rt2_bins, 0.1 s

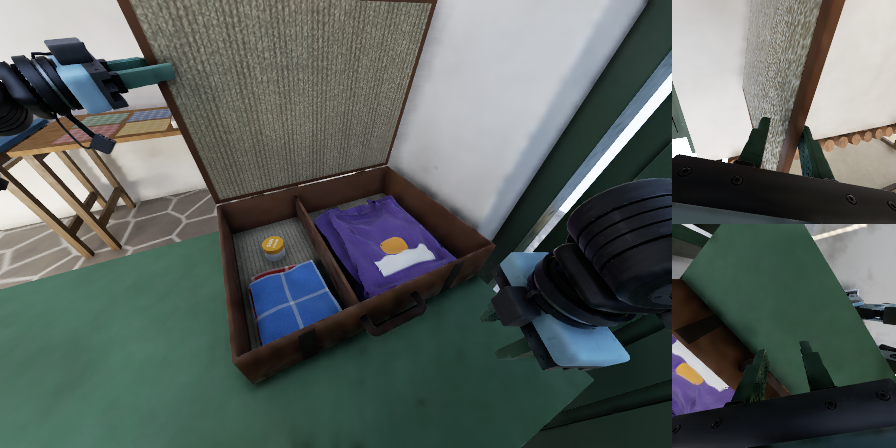R 344 -228 962, 11 0 -99, -99 1 -11, 38. L 661 293 1235, 70 -71 7, 69 70 18, 34. Base. Head 0 41. Camera 210 0 1285, 75 0 -66, 0 -100 0

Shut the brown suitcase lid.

0 128 128 128 128 128 128 166 119 124 126 132 122 124 181 128 128 128 128 128
